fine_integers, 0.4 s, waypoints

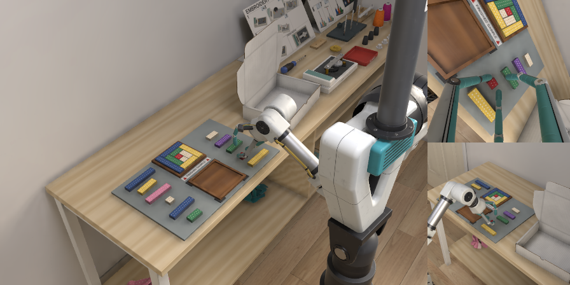R 568 -172 48, 56 4 -83, 48 -83 28, 38, tips 0 -26 200, 22 13 200, -22 13 199. Base. Camera -324 711 1094, 59 -50 -63, -68 -73 -6
56750,-17171,4777,27578,8484,8655,3830,0,-2563,19990,2220,1273,19981,-2198,1281,19937,0,0,0

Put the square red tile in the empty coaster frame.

56929,-17344,2902,27563,8462,8656,3797,0,-2498,20005,2194,1249,19982,-2200,1249,20014,0,6,-1
